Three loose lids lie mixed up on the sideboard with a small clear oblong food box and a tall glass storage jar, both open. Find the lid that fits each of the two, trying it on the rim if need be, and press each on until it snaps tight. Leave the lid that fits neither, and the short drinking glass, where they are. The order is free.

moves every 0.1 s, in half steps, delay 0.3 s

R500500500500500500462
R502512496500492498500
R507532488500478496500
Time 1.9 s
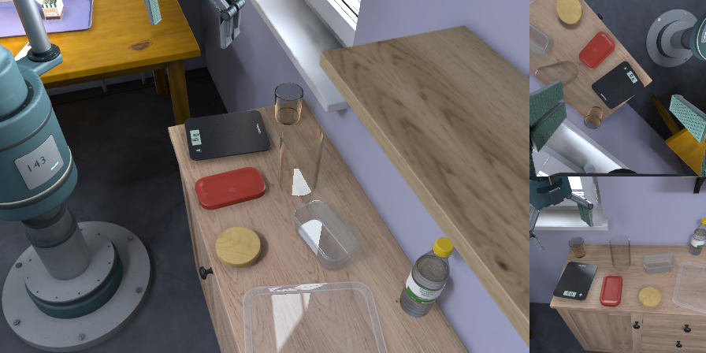C547 R464632470503600501409502542164e314502493

R511548481500462496500
R513556477498452494500
R514562475499446490500
R514564475497440490500
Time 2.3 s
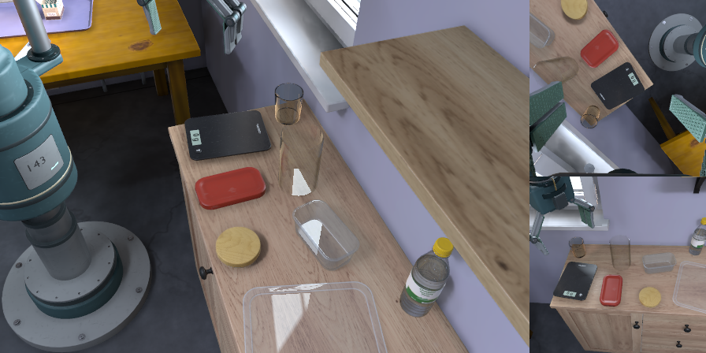C547 R466637468504600502405504531159e316502493

R514562473495438490500
R516560475495436490500
R512556475495436488500
R514556475493438488500
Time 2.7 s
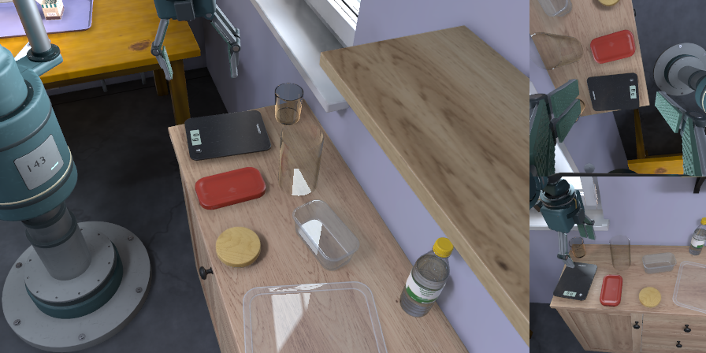C547 R469653462511599504402511481126e326501491

R512554475491440487500
R513556477489438487500
R511554477489438487500
R513556477489438487500
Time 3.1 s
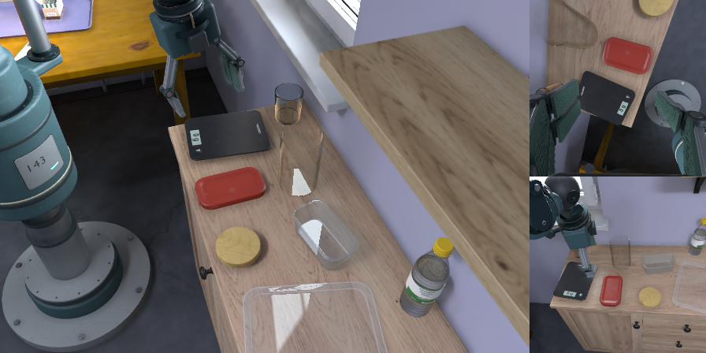C547 R472665457517598507421518441126e334501489

R513558477487438487500
R513560479485440487500
R513562481485440487500
R515566481485440487500
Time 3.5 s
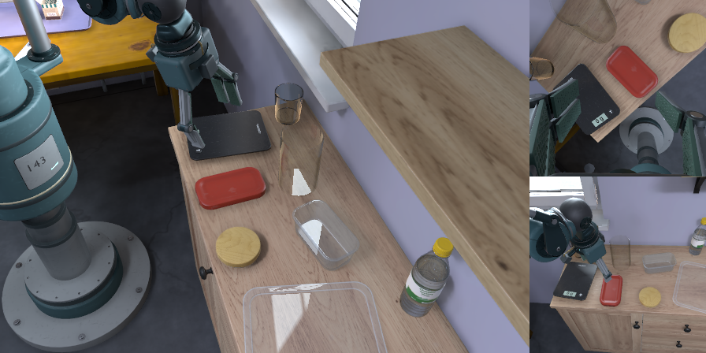C547 R475679451524597509466517408126e348503483

R515566483485444489500
R513562489485452489500
R510554493489462491500
R508544497492476496500
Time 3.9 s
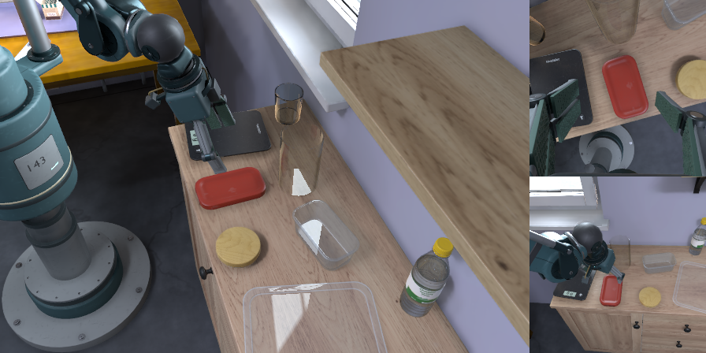C547 R478694447530595511512508401126e365507476

R506526500496488500500
R502508502
hold
R500500500500500500500
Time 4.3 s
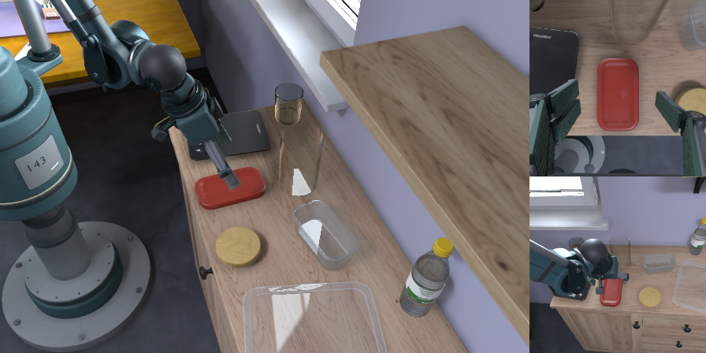C547 R480704446533594512532500405126e374510471

hold
hold
R502514500
R506536500
R512552501
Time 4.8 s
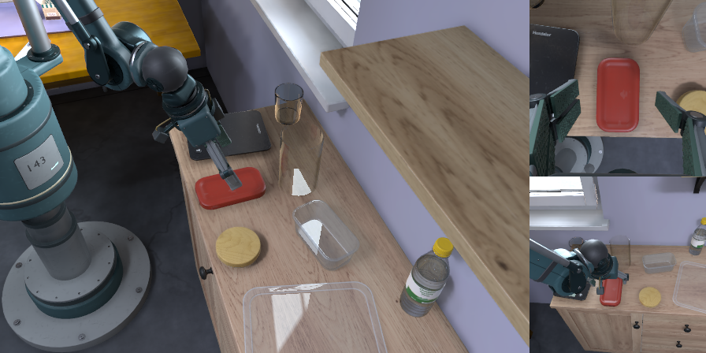C547 R480704446533594512533500406126e376511471

R512558503500500502500
R510554503
R508542502
R504524500
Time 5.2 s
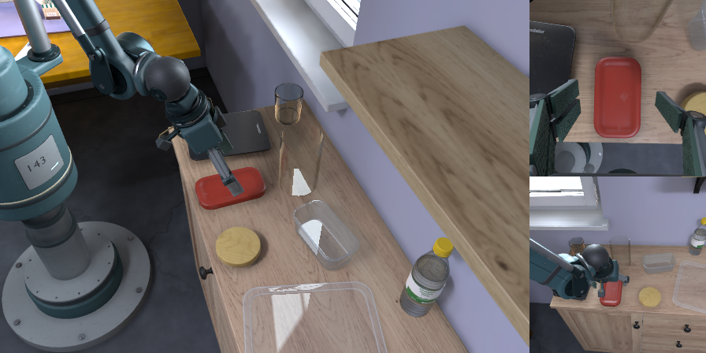C547 R482713446533594512533500406126e388516466

R502510500
hold
hold
R500500500500498500463
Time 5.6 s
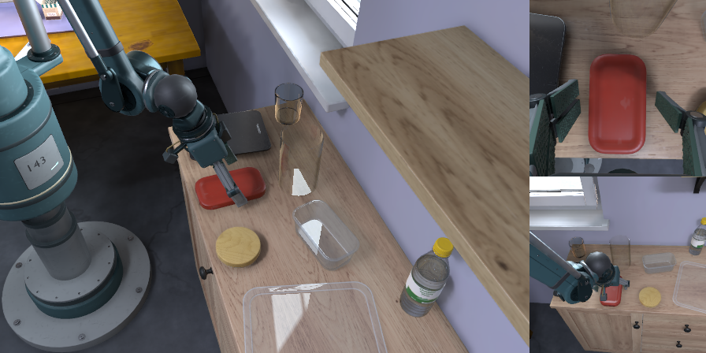C547 R483721447533594511533500406126e395520464

hold
hold
hold
hold
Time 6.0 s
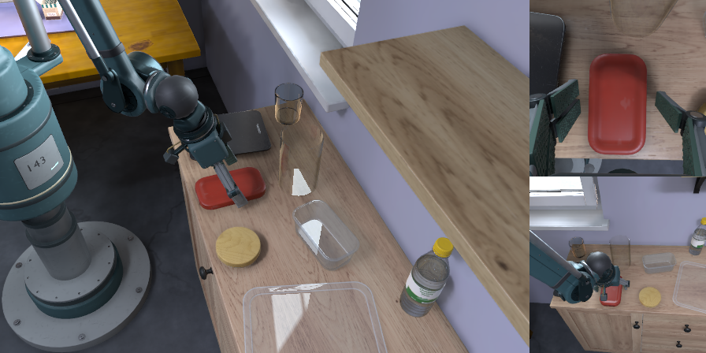C547 R483721447533594512534500406126e395520464

hold
hold
hold
hold
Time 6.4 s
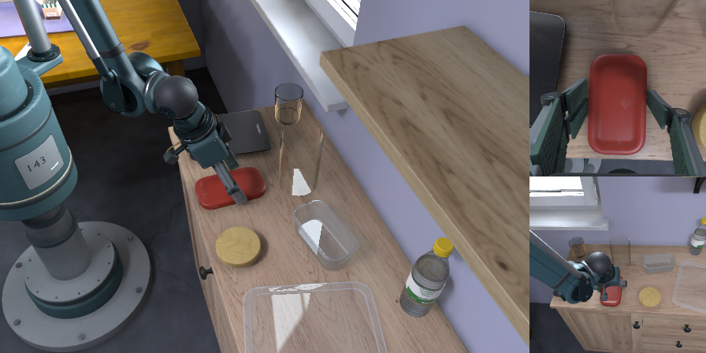C547 R483721447533594512534500406097e395520463

R500486496
R501464490
R503448478498510500500
R510444463496522498500
R517448449496530498500
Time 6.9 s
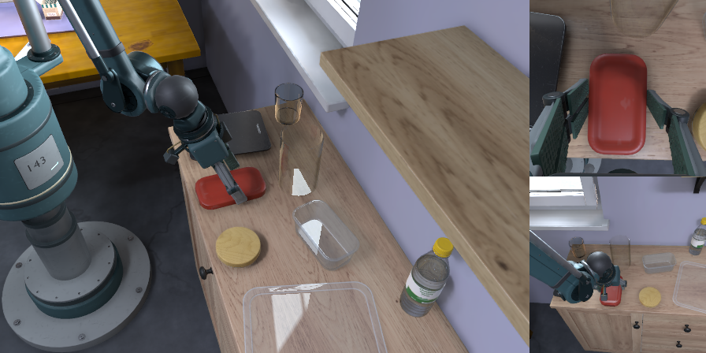C547 R483718446532594512534500406097e391518465

R524458443496534496500
R530466442494536496500
R532472444494538498500
R535476448494538498500
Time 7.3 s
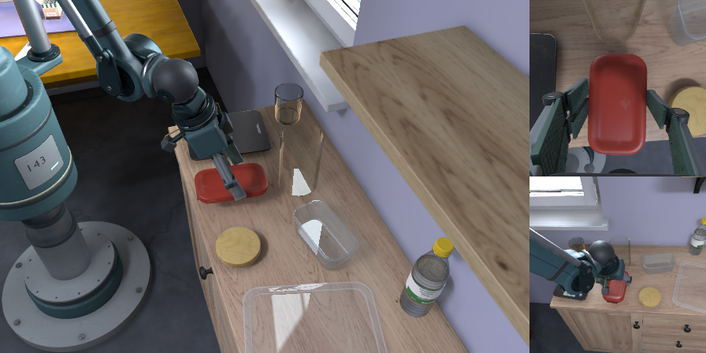C547 R485708439533594507521500402097e382513467

R539480450492536498500
R541482454492536498500
R547486459494536498500
R548488463494536498500
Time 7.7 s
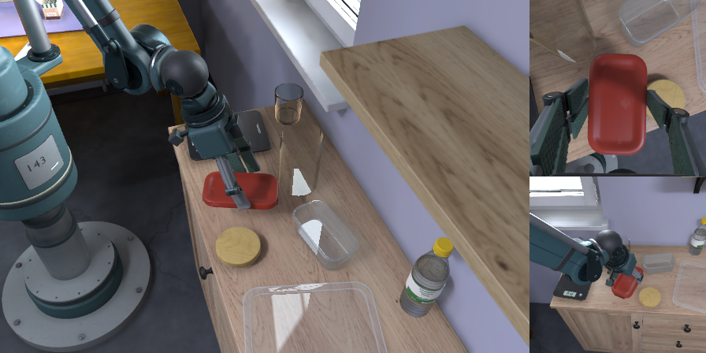C547 R492701427533594495493498400097e380512468

R552490465494538498500
R554492469494538498500
R558494474494536498500
R560494478494534498500
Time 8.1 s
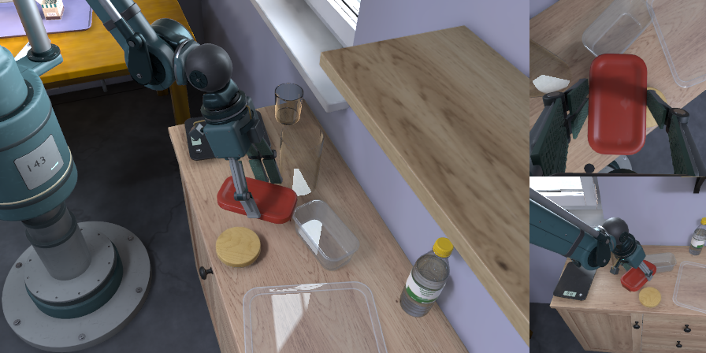C547 R503697416530594482463494407097e385514468

R563496480494534498500
R567500484496536498500
R569502488496536498500
R569506492496532496500
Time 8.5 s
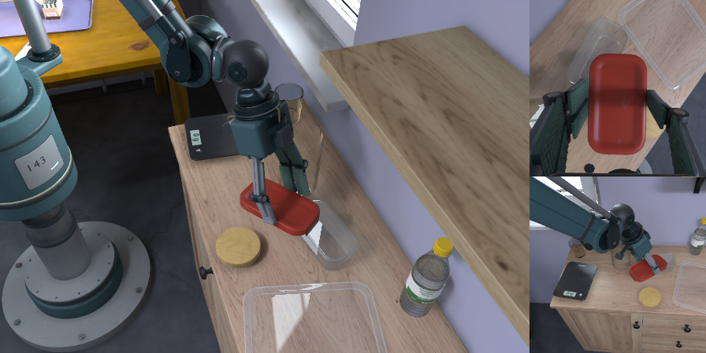C547 R515696410523593471439491422097e395519468

R564510496494528498500
R552514495496520498500
R538518494498512498500
R520514495500508498500
